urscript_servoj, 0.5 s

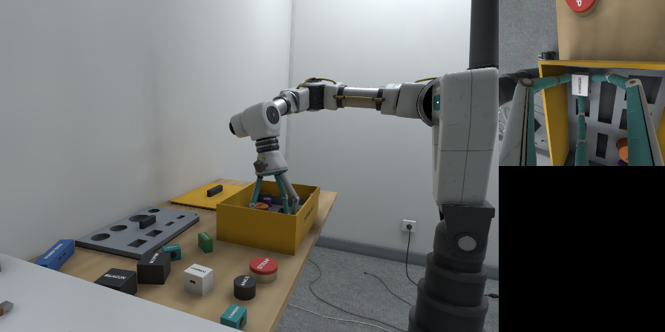R joints 101 13 -107 93 -69 73 -80, 398 113 39, -26 10 -96, 85 -44 -28, 48, tips 0 -31 199, 26 15 199, -26 14 200. Torso joints 280. Base. Camera 165 810 343, 42 -89 -19, -90 -43 2
servoj([1.7609, 0.2318, -1.8626, 1.6190, -1.1976, 1.2692, -1.3936])
rq_move(186)
set_thumb([0.000, -0.031, 0.199])
set_index([0.026, 0.015, 0.199])
set_middle([-0.026, 0.014, 0.200])
set_torso([0.280])
set_base([0.000, 0.000, 0.0000])

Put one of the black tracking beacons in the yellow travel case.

servoj([1.8610, 0.2466, -1.7945, 1.6310, -1.1040, 1.3599, -1.3828])
rq_move(183)
set_index([0.027, 0.016, 0.199])
set_middle([-0.027, 0.014, 0.200])
